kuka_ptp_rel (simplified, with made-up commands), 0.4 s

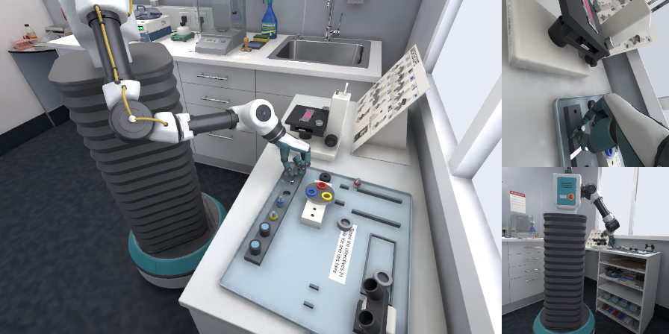R joints -12 36 96 5 -52 18, 386 -499 855, -5 -34 -94, 99 -15 0, 6, tips 15 32 124, 16 62 125, 6 44 74, -10 40 66, -21 39 60. Torso joints 449. Base. Camera 32 -991 1382, 29 70 -65, 91 -41 -3

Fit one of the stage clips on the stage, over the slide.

GRIP(0.3)
SET_thumb({thumb_x -0.1, thumb_y -0.7, thumb_z 0.1})
SET_index({index_x 1.1, index_y -4.4, index_z 0.1})
